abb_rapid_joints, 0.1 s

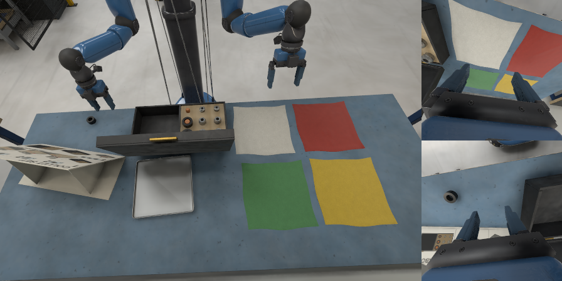R joints 24 -5 113 4 -100 -24, 402 -346 125, 14 1 -99, 0 100 1, 57. L joints 33 3 120 11 -106 -28, 445 405 224, 34 0 -94, 0 100 0, 94. Torso joints 837. Base. Camera 958 106 788, -46 0 -89, 8 100 -4
T_ROB_R: MoveAbsJ [24.5,-5.1,112.6,3.8,-100.0,-23.6], vmax, fine, tool0;
T_ROB_R: g_MoveTo 56.7;
T_ROB_L: MoveAbsJ [33.3,3.4,119.7,11.2,-105.9,-28.4], vmax, fine, tool0;
T_ROB_L: g_MoveTo 93.9;
Set_torso [837.1];
Set_base [0.0,0.0,0.0];

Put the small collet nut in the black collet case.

T_ROB_R: MoveAbsJ [32.2,-1.6,107.8,3.7,-100.6,-31.3], vmax, fine, tool0;
T_ROB_L: MoveAbsJ [33.2,3.5,119.7,11.2,-105.9,-28.4], vmax, fine, tool0;
